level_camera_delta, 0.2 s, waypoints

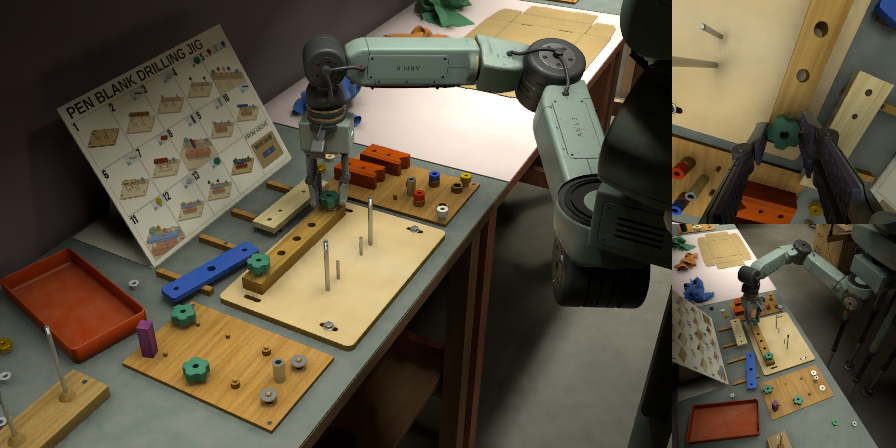R -34 753 1217, 0 100 0, -98 0 20, 34. Base. Camera 1668, -2 56 83, 100 3 0

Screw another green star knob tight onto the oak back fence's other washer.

R500500500500556500466
